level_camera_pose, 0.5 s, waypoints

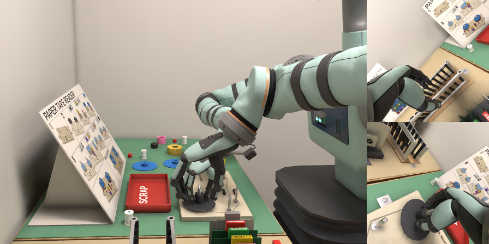R 52 396 824, -1 100 1, -94 -1 -35, 24, tips 12 21 105, 18 58 106, 3 58 106. L 35 264 556, 0 100 0, 100 0 8, 35, tips 12 -15 105, 18 -63 105, 4 -63 105. Base. Camera 438, 1 25 97, 100 -3 0
R513599456499600501406499465024t500500500i500500500m500500500 L509566389500600500600500508035t500500500i500500500m500500500 B500500500

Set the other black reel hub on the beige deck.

R509587467499600501406499465030t500498500i500503500m500503499
